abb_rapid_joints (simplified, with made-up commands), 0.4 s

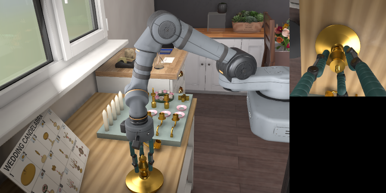R joints -12 -13 51 112 -4 19 58, 524 181 77, -1 0 -100, 62 78 0, 44. Torso joints 795. Camera 263 933 746, 27 -86 -43, -96 -27 -7
MoveAbsJ [-12.1,-13.2,51.2,112.3,-3.9,19.5,57.9], v10, fine, tool0;
g_MoveTo 43.7;
Set_torso [795.4];

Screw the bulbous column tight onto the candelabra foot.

MoveAbsJ [-5.4,-22.3,51.7,110.5,-3.0,21.1,5.7], v100, fine, tool0;
